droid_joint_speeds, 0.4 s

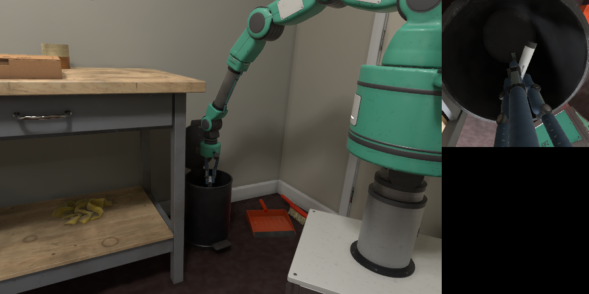R joints 20 78 26 50 0 26 -17, 776 -266 335, 0 0 -100, -6 -100 0, 25. Torso joints 74. Camera 178 1038 958, 37 -88 -30, -92 -40 5

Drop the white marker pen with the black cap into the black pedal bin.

[0.00, 0.02, 0.01, -0.03, 0.00, 0.00, 0.00, 0.99, -0.015]
